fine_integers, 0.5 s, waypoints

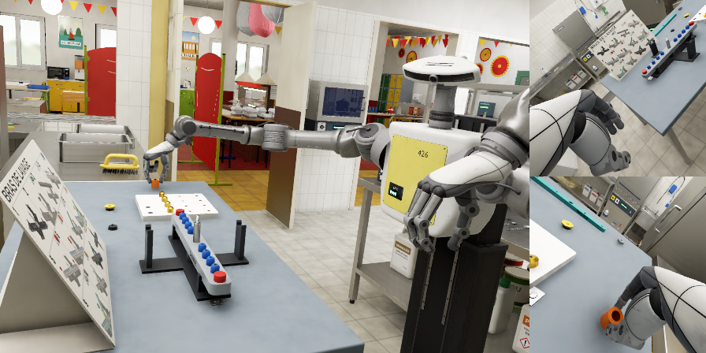R 731 -660 36, 0 0 -100, 100 0 0, 12, tips 15 30 134, 16 68 135, 7 47 75, -11 43 66. L 468 449 221, 0 0 -100, -97 26 0, 36, tips 14 -24 134, 25 -77 135, 7 -77 135, -11 -77 131. Base. Camera 964 911 440, -39 -89 -23, -92 38 9
73087,-66027,3602,22193,22233,-1,1194,1519,2978,13366,1638,6850,13504,698,4735,7529,-1074,4329,6625,46760,44929,22065,19132,-24898,-53,3629,1426,-2417,13377,2478,-7666,13540,660,-7665,13527,-1111,-7701,13133,0,0,0

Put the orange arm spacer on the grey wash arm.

73098,-60548,8629,22059,22394,17,0,1585,4508,12928,1872,5223,12994,709,4744,6935,-1075,4472,6130,46729,44965,22036,19127,-24895,-36,3653,1437,-2409,13346,2488,-7680,13550,657,-7650,13504,-1108,-7712,13159,5,-1,0
